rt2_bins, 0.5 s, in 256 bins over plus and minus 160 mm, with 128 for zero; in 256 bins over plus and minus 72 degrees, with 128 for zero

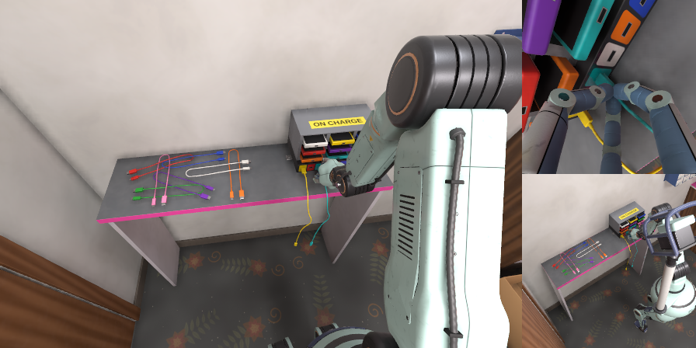R 523 -166 882, 72 -12 -69, -68 10 -73, 1, tips 0 -3 144, 5 9 146, -6 10 146. Base. Head -15 50. Camera 47 190 1524, 62 -17 -77, -26 -97 0

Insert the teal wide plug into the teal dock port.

0 128 128 128 128 128 128 208 128 113 133 135 135 133 117 140 133 128 128 128 128 128
